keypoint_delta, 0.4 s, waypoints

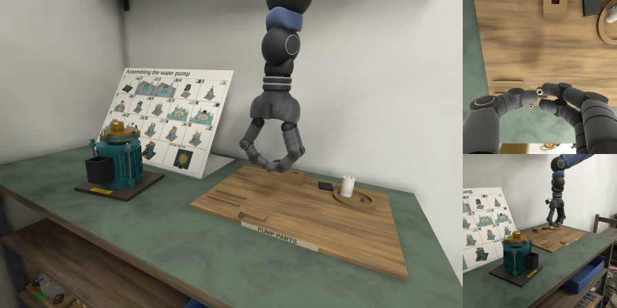R 98 194 512, 1 100 0, 86 -1 -51, 2, tips 0 -14 159, 15 12 160, -15 9 159. Base. Camera 303, 1 30 95, 100 -4 0

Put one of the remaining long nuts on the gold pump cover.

R379469515500501494496501506t500503499i500498499m500499500 B500500500
